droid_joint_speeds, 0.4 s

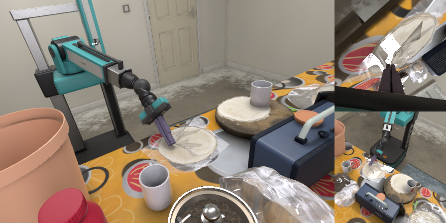R joints -23 76 61 -40 -29 -84, 788 217 775, 82 0 -58, 42 69 59, 2. Torso joints 552. Camera 1330 -21 1246, -79 35 -50, 47 87 -12

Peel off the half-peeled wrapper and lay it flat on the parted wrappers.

[0.00, -0.01, 0.003, -0.02, 0.01, 0.02, 1.00, 0.000]
